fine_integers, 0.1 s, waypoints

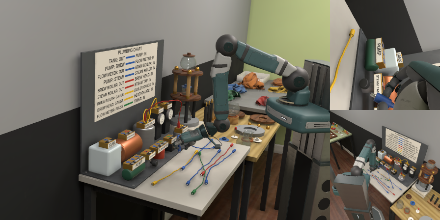R 537 -135 97, 39 -50 -77, 92 29 28, 2, tips 18 34 106, 20 57 108, 7 44 63. Base. Camera 1060 1523 777, -25 -93 -27, -97 24 6
53737,-13524,9651,15499,19143,-1972,160,1812,3423,10572,1985,5718,10750,662,4449,6344,0,0,0

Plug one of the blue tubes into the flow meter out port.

54206,-19831,11651,11390,17877,-5451,49,1906,4331,10174,2072,4725,10252,662,4544,6248,0,0,14
